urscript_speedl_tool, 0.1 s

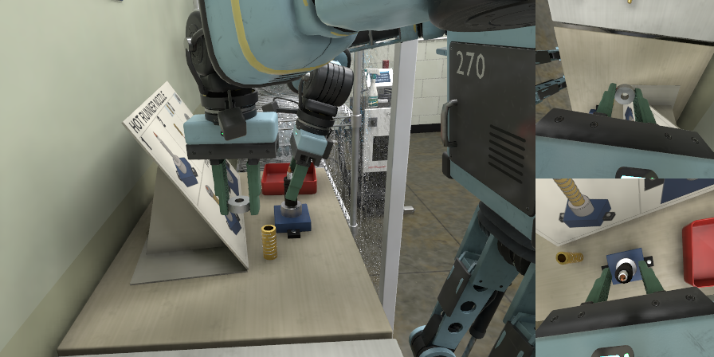R 28 296 670, -34 94 0, -2 0 100, 48. L -52 224 458, 0 100 0, -99 0 11, 30. Base. Camera 375, -2 38 92, 100 6 0

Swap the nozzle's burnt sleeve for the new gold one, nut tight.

speedl(in_tool([-0.004, -0.005, 0.007, 0.00, 0.00, 0.00]), a=5) # right
rq_move(142) # right
speedl(in_tool([0.000, 0.000, 0.000, 0.00, 0.00, 0.00]), a=5) # left
rq_move(255) # left
set_base([0.000, 0.000, 0.00])
